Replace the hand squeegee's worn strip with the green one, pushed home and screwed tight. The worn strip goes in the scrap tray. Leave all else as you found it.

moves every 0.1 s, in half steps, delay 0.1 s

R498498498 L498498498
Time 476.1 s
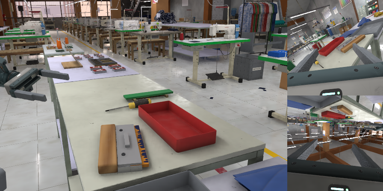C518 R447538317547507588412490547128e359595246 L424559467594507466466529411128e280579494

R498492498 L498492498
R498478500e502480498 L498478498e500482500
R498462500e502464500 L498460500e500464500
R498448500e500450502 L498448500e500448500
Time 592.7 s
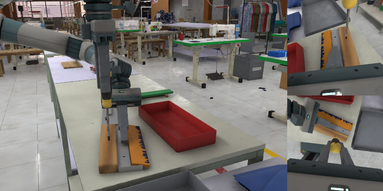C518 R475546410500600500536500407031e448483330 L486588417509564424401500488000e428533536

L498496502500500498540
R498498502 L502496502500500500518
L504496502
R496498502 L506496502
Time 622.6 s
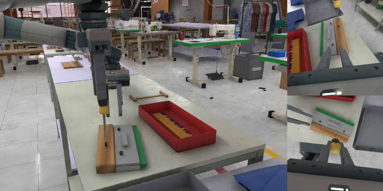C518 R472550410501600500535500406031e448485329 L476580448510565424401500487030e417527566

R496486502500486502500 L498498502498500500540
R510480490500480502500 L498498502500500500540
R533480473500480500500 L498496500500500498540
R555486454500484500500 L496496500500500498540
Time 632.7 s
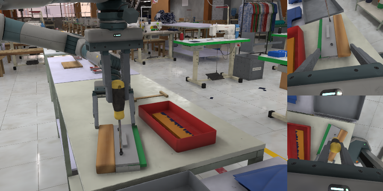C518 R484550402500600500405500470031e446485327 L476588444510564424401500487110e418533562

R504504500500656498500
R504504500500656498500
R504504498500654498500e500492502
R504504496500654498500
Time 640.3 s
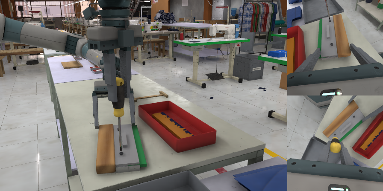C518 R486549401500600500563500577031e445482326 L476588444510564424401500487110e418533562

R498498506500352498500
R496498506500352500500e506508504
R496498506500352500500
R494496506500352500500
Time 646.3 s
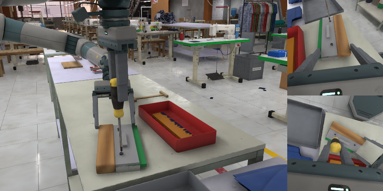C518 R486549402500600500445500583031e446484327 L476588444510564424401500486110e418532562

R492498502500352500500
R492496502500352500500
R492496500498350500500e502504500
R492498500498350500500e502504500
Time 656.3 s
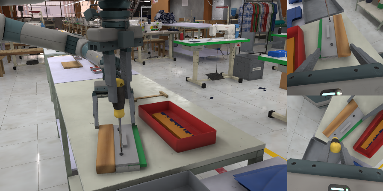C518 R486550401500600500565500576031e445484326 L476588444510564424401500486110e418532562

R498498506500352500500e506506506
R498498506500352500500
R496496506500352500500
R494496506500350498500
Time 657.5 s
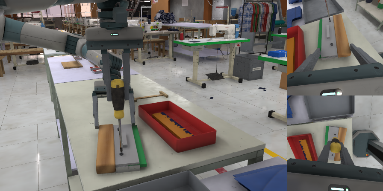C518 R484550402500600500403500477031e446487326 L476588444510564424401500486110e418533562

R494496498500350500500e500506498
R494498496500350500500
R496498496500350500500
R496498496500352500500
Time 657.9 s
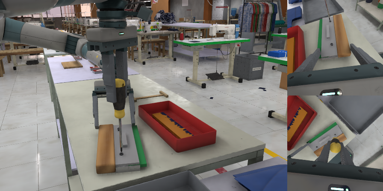C518 R484550402500600500443500418031e446488326 L476588444510564424401500486110e418532562

R498496498500352500500e502504502
R500498498498352498500
R500498498498380498500
R498498498500424498500
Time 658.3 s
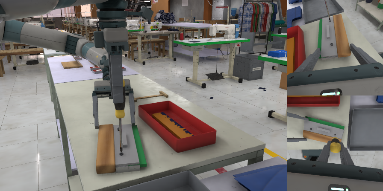C518 R484550401500600500532500405031e446490326 L476588444510564424401500486110e418533562

hold
R498496500500488500500
hold
hold
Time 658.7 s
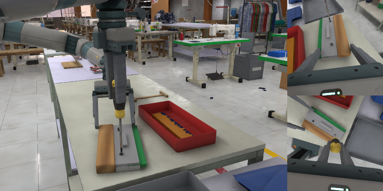C518 R484550401500600500553500415031e445490325 L476588444510564424401500486110e418533562

hold
R496506502
R496514502500508500500
R496514502500546500500
R496508504500590500500e502496502
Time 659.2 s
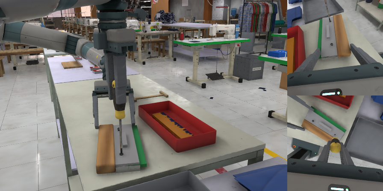C518 R484550401500600500553500415031e446491325 L476588444510564424401500486110e418533562

R496504506500626500500e504492506
R496504506500642500500
R498504506500648500500
R498504506500650500500
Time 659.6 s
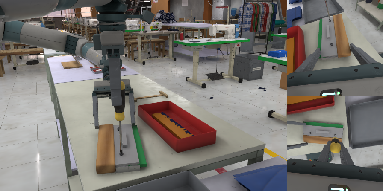C518 R484551401500600500497500400031e446490326 L476588444510564424401500486110e418533562

R498504506500650500500e504498504
R500504506500650500500
R500504504502650500500e502494504
R502504504502652500500
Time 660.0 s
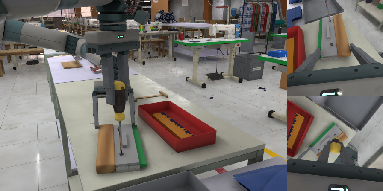C518 R484551402500600500424500435031e446489326 L476588444510564424401500486110e418533562

R502504504500652498500
R502504502500652498500e502492504
R502504502500650498500
R502504500502650498500
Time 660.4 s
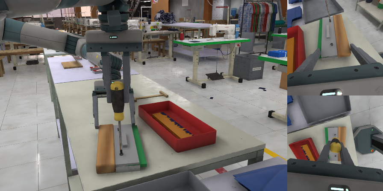C518 R485551403500600500401500514031e447488327 L476588444510564424401500486110e418533562

R502504500500650500500
R502504498500648500500e500496500
R502504498500636500500
R500504498500624498500
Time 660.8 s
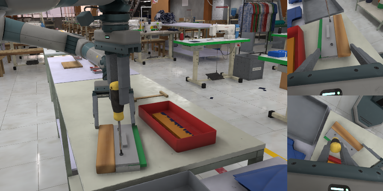C518 R485551402500600500444500583031e447487327 L476588444510564424401500486110e418533562

R498504498500614498500
R498504498500610498500e498496498
R498504498500608498500
R498504498500602500500
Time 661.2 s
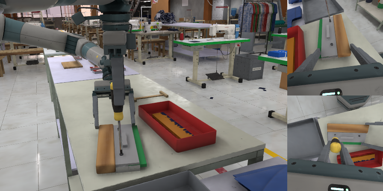C518 R486551402500600500506500600031e446487327 L476588444510564424401500487110e418533562

R498504498500574500500
R498504498500544500500
hold
R498504500
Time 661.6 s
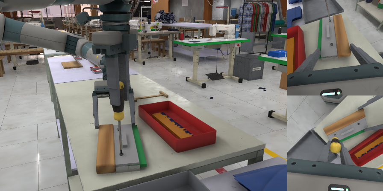C518 R486551401500600500547500588031e446486326 L476588444510564424401500487110e418533562

hold
hold
R498502502500492498500
R498498502500480498500
R498484502500478498500
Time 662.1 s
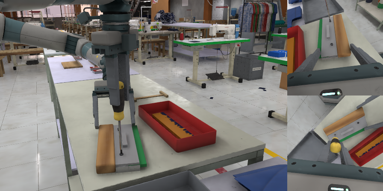C518 R486551401500600500549500587031e446486326 L476588444510564424401500487110e418533562

R498472502500476500500
R498470506500448500500e504486508
R496478514500408500500e508488512
R495490524500376500500
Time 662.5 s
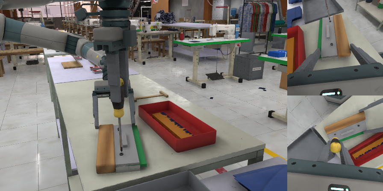C518 R486549402500600500534500594031e446485327 L476588444510564424401500487110e418532562

R491494532500360500500
R489496542500356500500
R488498550500354500500e529500535
R488498556500354500500e531496541
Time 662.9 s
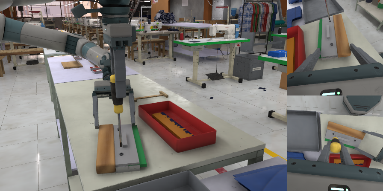C518 R485548406500600500463500593031e448485329 L476588444510564424401500486110e418532562

R486498560500354500500e533496545
R484498565500354500500e536500549
R484498567500354500500e536500551
R484498569502354500500e536502555
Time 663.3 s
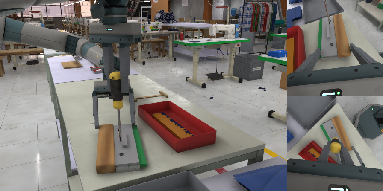C518 R483548415500600500407500536031e453484336 L476588444510564424401500486110e418532562

R484498567500354500500e534502553
R484498565500354500500e534506555
R484496561500354500500e532508553
R486496556500354500500e527506547
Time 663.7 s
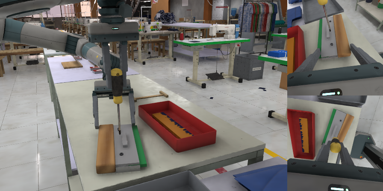C518 R481548426500600500410500456031e459484344 L476588444510564424401500486110e418532562

R488496552500354500500e525508545
R491498544500354500500e521508539
R493498536500354500500e519510537
R495498526500354500500e515514528
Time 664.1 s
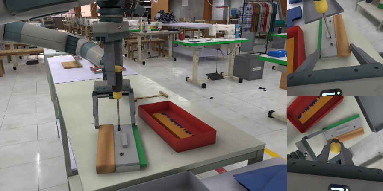C518 R480548435500600500471500404031e463485351 L476588444510564424401500486110e418532562

R497498518500354500500e511512518
R498500508500354498500
R498502504500360498500
R498504502500398498500
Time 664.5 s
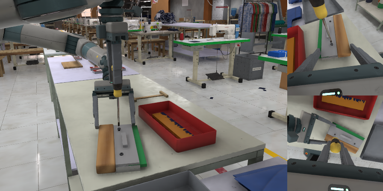C518 R479548438500600500542500409031e464487354 L476588444510564424401500486110e418532562

hold
R498500500498478500500
hold
hold
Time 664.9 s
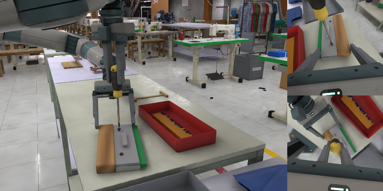C518 R480548438500600500582500443031e465489354 L476588444510564424401500486110e418532562

R496498502500498500500
hold
hold
hold
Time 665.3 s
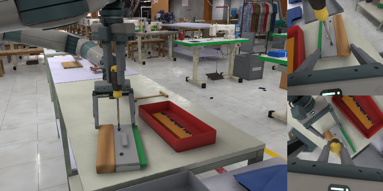C518 R480549438500600500583500445031e465489355 L476588444510564424401500486110e418532562

R498504502
R498512502500508500500
R496512502500548500500
R494508502500592500500e500494502
R494504504500626500500
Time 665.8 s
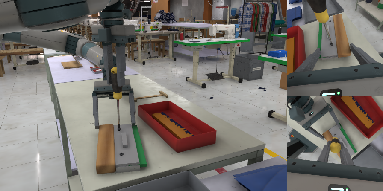C518 R480550438500600500580500439031e465490355 L476588444510564424401500486110e418532562

R494504504500642500500
R496502506500648500500
R496502506500652500500e502490508
R496502506502652500500
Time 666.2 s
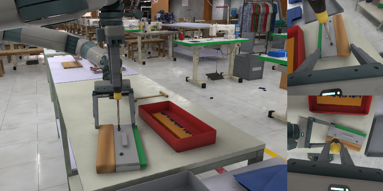C518 R479550439500600500518500402031e465488355 L476588444510564424401500486110e418532562

R498502506502652500500
R498502506502652500500e500490506
R500502506502652500500
R500502506502650500500
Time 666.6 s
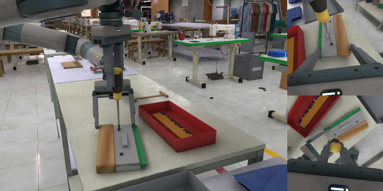C518 R479550439500600500438500421031e465486356 L476588444510564424401500486110e418532562

R502502504502650500500e500490506
R502502504502650500500
R502502502502652500500
R502502502502652500500e498486502
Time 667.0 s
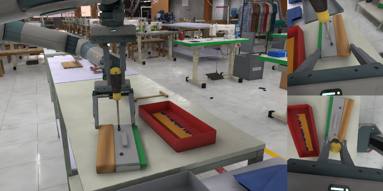C518 R480550440500600500401500483031e465484356 L476588444510564424401500486110e418532562

R502502500502652500500
R502502500502652500500
R502502500500652500500
R502502498500652500500e498486502
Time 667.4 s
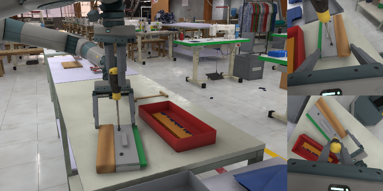C518 R480550440500600500429500571031e464481356 L476588444510564424401500486110e418532562

R500502498500650500500
R498502496502650498500
R498502496500652498500e496486498
R498502496500652500500
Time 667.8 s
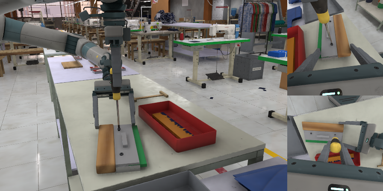C518 R481550439500600500506500600031e463479356 L476588444510564424401500486110e418532562

R498502498500642500500
R496492498500594500500
R496484500500534500500
R498482502500462500500e500494502
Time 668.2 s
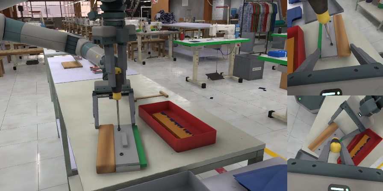C518 R481550438500600500574500568031e463476356 L476588444510564424401500486110e418532562

R498486504500406500500e502502504
R498492506500372498500e506512508
R498496506500358498500e506516504
R498498506500354500500
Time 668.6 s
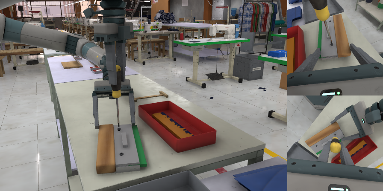C518 R481548439500600500545500589031e463476356 L476588444510564424401500486110e418532562

R496498506500352500500
R496498506500352500500
R494498504500350500500e506518506
R494498504500350500500
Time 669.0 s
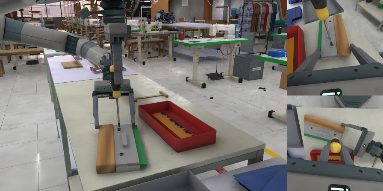C518 R481548439500600500475500597031e464479356 L476588444510564424401500486110e418532562

R492496504500350500500
R492498502500352500500e504514502
R492498500500352500500e504514502
R492496500500352500500e504514502
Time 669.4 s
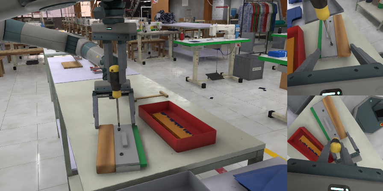C518 R480549440500600500407500536031e464482356 L476588444510564424401500486110e418532562

R492498500500350500500e504516502
R492498500500350500500e504516504
R494498498500350500500e502516498
R494496496500352500500
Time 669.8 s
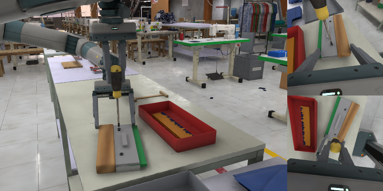C518 R479549440500600500407500464031e464484356 L476588444510564424401500486110e418532562

R496498496500352500500
R496498496500350498500
R498498498498350498500e504514502
R498496496498350498500
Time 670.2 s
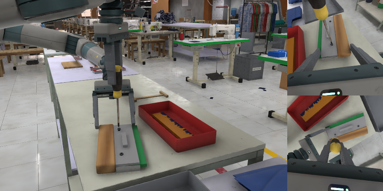C518 R479549439500600501464500407031e465487355 L476588444510564424401500486110e418532562

R500498498498350500500
R500498498500356500500e502512502
R500506498500394500500
R498514500500438500500
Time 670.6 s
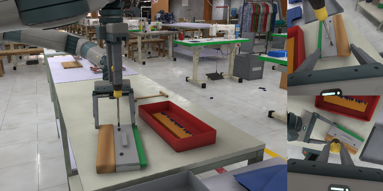C518 R479549438500600500554500416031e465489355 L476588444510564424401500486110e418532562

R496514500
hold
hold
hold
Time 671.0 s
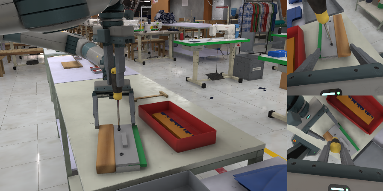C518 R479550438500600500575500434031e465490355 L476588444510564424401500486110e418532562

R496502502500548500500
R496502504500596500500
R496504504500632500500e502494508
R496504506500648500500
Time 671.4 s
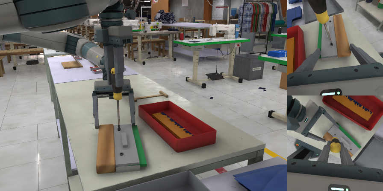C518 R479550438500600500567500426031e465490355 L476588444510564424401500486110e418532562

R496504506500652500500
R496504506500654500500e502490508
R498504506500654500500
R498504506502654500500
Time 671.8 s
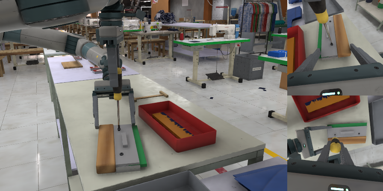C518 R479550439500600500483500402031e465488356 L476588444510564424401500486110e418532562

R500504504502654500500e500490506
R500504504502654500500
R502504504502654500500
R502504504500654500500e500488504
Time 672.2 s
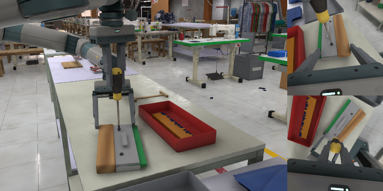C518 R479550439500600500420500440031e465486356 L476588444511564424401500486110e418532562

R502504502500656500500
R502504502500656500500
R502504500500656500500
R502504500500654500500e498488500
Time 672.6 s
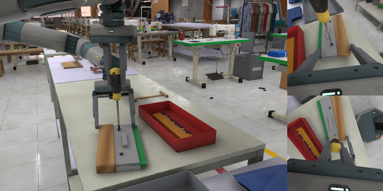C518 R480550440500600500402500521031e465484356 L476588444510564424401500486110e418532562

R502504498502654500500
R500504498500654498500
R500504498500654498500
R498504498500654498500e496484498
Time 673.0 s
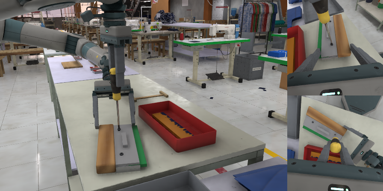C518 R481551439500600500461500592031e464482356 L476588444510564424401500486110e418532562

R498504496500654500500
R498504496502656500500
R496502496502648500500
R496494498500604500500
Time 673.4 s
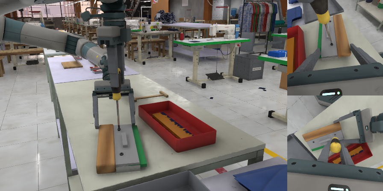C518 R481551439500600500544500590031e463479356 L476588444510564424401500486110e418532562

R498486500500544500500
R498484502500470500500e500494504
R498486504500412500500e504502508
R498490506500374498500e506510508
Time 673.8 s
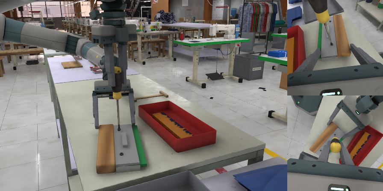C518 R481550438500600500575500566031e463478355 L476588444510564424401500486110e418532562

R498494506500358498500e506514506
R498498506500354500500
R496498506500352500500
R496498504500352500500
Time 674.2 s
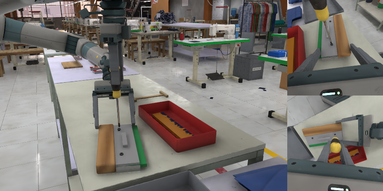C518 R481549439500600500508500600031e463479356 L476588444510564424401500486110e418532562

R494498504500350500500e506516506
R492498504500350500500
R492496504500350500500
R492496502500352500500
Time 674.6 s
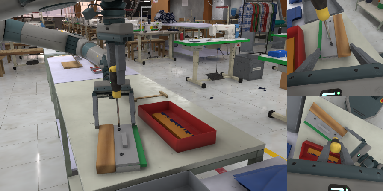C518 R481549440500600500431500572031e464482356 L476588444510564424401500486110e418532562

R492498502500352500500e504514504
R492498500500352500500e502510500
R492498498500350500500
R494498498500350500500
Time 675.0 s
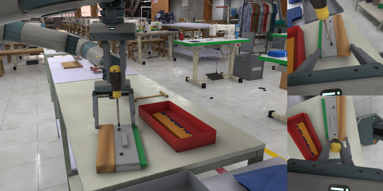C518 R480549440500600500400500497031e465484356 L476588444510564424401500486110e418532562

R494498498500350500500
R496498498500350500500e504516504
R496498498500352498500
R496498496498352498500
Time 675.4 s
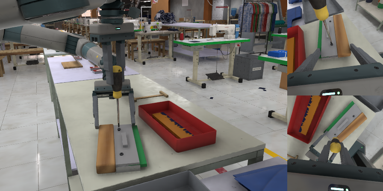C518 R479549439500600500428500431031e465487356 L476588444510564424401500486110e418532562

R496498496498350498500e502512500
R498496498498350500500
R500496498500350500500
R500498498500354500500e502514502
